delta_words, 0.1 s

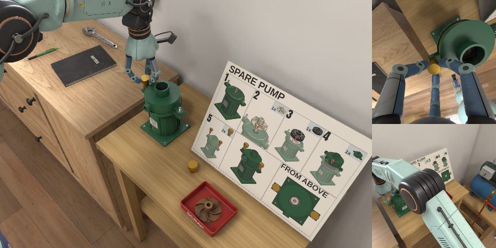R -133 668 780, 0 100 -1, -22 -1 -97, 27, tips 0 -20 146, 20 8 146, -18 15 147. Camera 1625, -1 75 66, 100 2 0

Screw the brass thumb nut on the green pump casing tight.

R up 1 tipaway 0 open 6t500496499i503502499m498501500
